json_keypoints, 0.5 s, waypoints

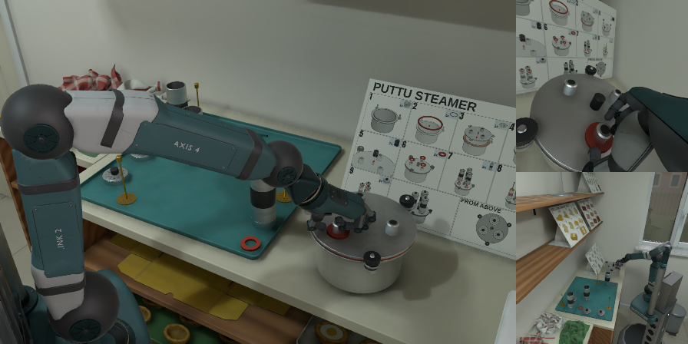R 532 -36 117, 13 24 -96, 89 -46 0, 31, tips 15 15 107, 16 79 108, 6 43 73. Base. Camera 60 -690 781, 35 75 -56, 90 -43 -2
{"arm": {"points": [516.7, -65.3, 232.2, 509.4, -24.5, 116.7, 554.7, -48.2, 116.8], "thumb": [15.5, 14.8, 107.4], "index": [15.9, 78.7, 107.7], "middle": [6.5, 43.1, 73.0]}, "base": [0.0, 0.0, 0.000]}

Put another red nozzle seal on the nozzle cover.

{"arm": {"points": [503.1, -5.7, 270.1, 485.5, 24.0, 152.4, 534.6, 10.3, 152.7], "thumb": [15.5, 15.0, 107.3], "index": [15.7, 79.0, 107.1], "middle": [6.5, 44.1, 74.3]}, "base": [0.3, 0.0, 0.000]}
